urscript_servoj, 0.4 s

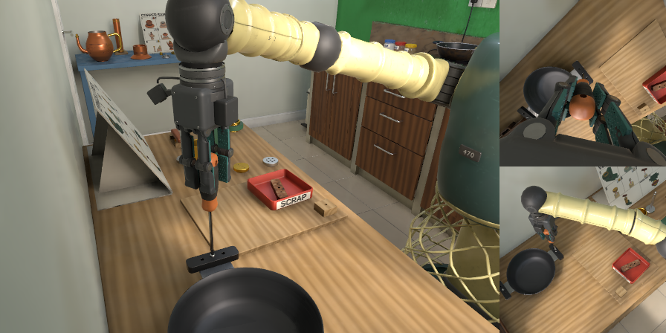R joints 106 2 89 43 101 102 96, 942 78 249, 0 0 -100, -81 -58 0, 31. Torso joints 480. Base. Camera 1088 576 531, -36 -81 -46, -92 40 0
servoj([1.8561, 0.0402, 1.5609, 0.7516, 1.7643, 1.7831, 1.6773])
rq_move(185)
set_torso([0.480])
set_base([0.000, 0.000, 0.0000])

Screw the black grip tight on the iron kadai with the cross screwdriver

servoj([1.8682, 0.0325, 1.5210, 0.7416, 1.7946, 1.7769, 2.3902])
rq_move(207)
set_base([0.000, 0.000, -0.0001])
